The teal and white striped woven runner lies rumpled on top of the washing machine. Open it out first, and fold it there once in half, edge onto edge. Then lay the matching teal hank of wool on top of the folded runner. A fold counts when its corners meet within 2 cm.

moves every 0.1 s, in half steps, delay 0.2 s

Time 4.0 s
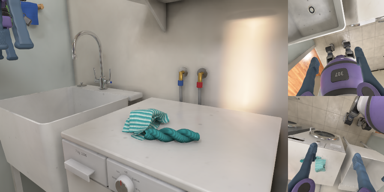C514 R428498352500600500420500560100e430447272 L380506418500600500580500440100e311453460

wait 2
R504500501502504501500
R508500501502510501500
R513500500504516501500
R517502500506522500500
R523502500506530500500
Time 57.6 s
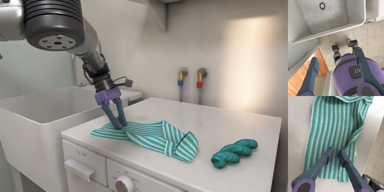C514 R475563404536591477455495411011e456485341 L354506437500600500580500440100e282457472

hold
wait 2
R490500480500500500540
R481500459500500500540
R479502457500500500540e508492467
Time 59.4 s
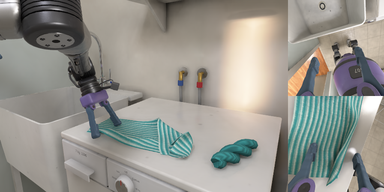C514 R464564401536590478455496411100e456485340 L354506437500600500580500440100e282457472

R493498508
R497474501
R505446498
R527436489500508500500
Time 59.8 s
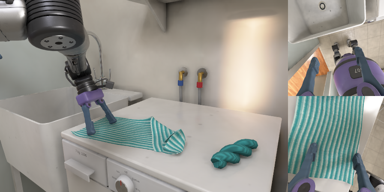C514 R460564405536590478455496411100e455485344 L354506437500600500580500440100e282457472

R552442478503518499500e505470468
R571454472503524497500
R579464469503526497500
R572472471503524499500
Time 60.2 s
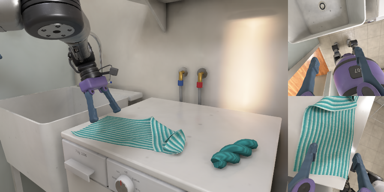C514 R465552403535591476449497414100e456479339 L354506437500600500580500440100e282457472

R560478475503520499500
R535488485501512498500
R510496495
hold
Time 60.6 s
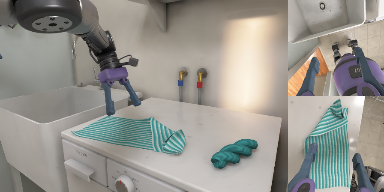C514 R481545396531591472435499424100e457478333 L354506437500600500580500440100e282457472

hold
R511508500503514499460
R520516499504528499460
R522520497504532499460
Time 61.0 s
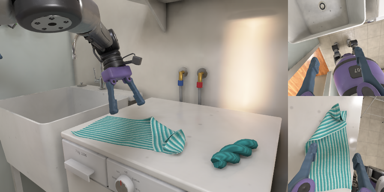C514 R482544396531591472433500425100e457478333 L354506437500600500580500440100e282457472

R522518499504532499460
R522518499504530499460
R524520498504530499460
R524520498503532499462
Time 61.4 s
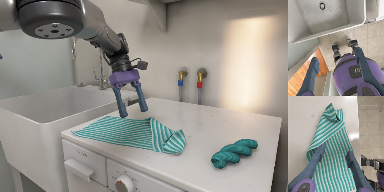C514 R487548395524592468418502443060e457481336 L354506437500600500580500440100e282457472

R522520499503530499500
R515526499503522499500
R509532499503514499500
R503536499
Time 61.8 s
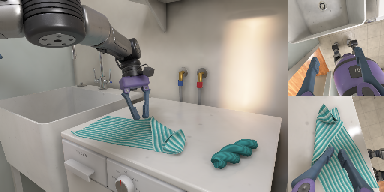C514 R492552395518592465408503462012e456484340 L354506437500600500580500440100e282457472

R500538500
R500536500
R502530501
R500518500
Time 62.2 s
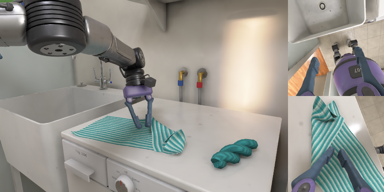C514 R493560395515593465405504470012e456488342 L354506437500600500580500440100e282457472

hold
hold
R523502506500500500540
R544502514500500500540
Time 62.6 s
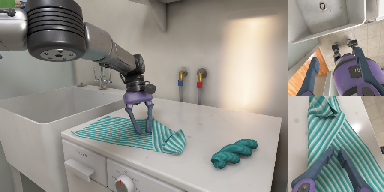C514 R493564395515593465405504470012e456490343 L354506437500600500580500440100e282457472

R544504514500500500540
R535506510500500500540
R523508506500500500540
R515508505501500498533
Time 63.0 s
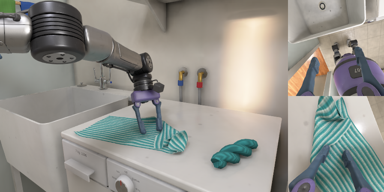C514 R499564397515593465405504470038e453492349 L354506437500600500580500440100e282457472

R506508502
R502500501
R502478501
R501450498501498498500
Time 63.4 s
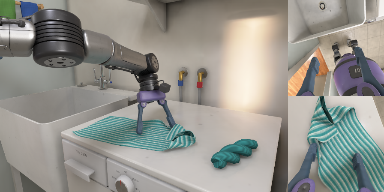C514 R504564398514593465404504471100e452494353 L354506437500600500580500440100e282457472

R498426493499496502500
R499418485499494504500e509450476
R499428480498492506500
R497444478498490506500
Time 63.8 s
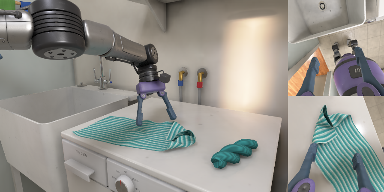C514 R504557398515593466405504470100e453489350 L354506437500600500580500440100e282457472

R498468487
hold
hold
hold
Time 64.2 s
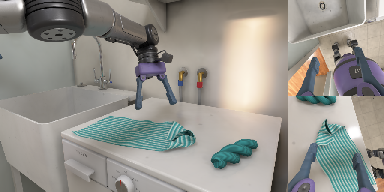C514 R503542393514593466407501463100e455481344 L354506437500600500580500440100e282457472

R504510499514506503460
R506520500530510506460
R507524498535510508460
R508524501533512508460
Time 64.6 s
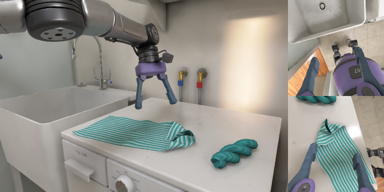C514 R504543394513594469406501465100e455481342 L354506437500600500580500440100e282457472

R508524503534512506460
R506524502536512506460
R508522501536512506460
R508522501533510508471
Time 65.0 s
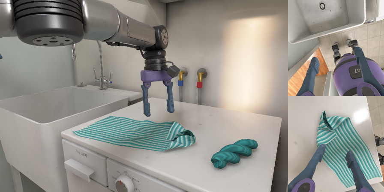C514 R505548394506600494403504474059e458484330 L354506437500600500580500440100e282457472

R506526502530508506500
R506532502524508504500
R504538499
R500542500504502501500
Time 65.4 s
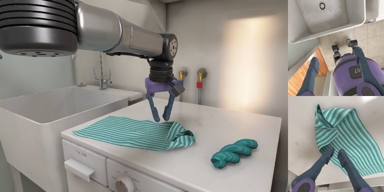C514 R507554394501598519402505483012e459489319 L354506437500600500580500440100e282457472

R499540502
R500536500
R500522500
hold
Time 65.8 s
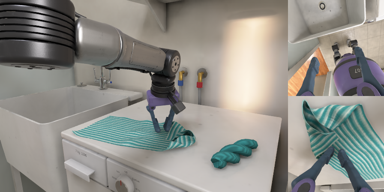C514 R507562394500597525401504486012e459493318 L354506437500600500580500440100e282457472

hold
hold
hold
R523502502500500500540
R545502505500500500540
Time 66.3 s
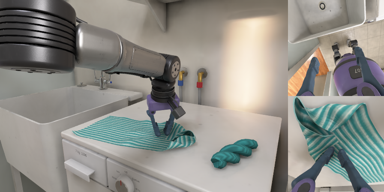C514 R507565394501597525401504486012e459494319 L354506437500600500580500440100e282457472

R546504508500500500540
R536506506498500499540
R522510504498498499540
R516510502501500498540
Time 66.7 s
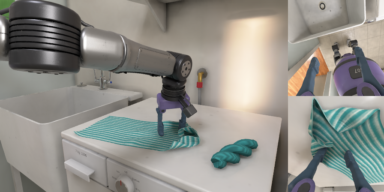C514 R515564395500597525401504486052e459495326 L354506437500600500580500440100e282457472

R506510500501500498532
R504502501
R508476501499500497500
R515448501
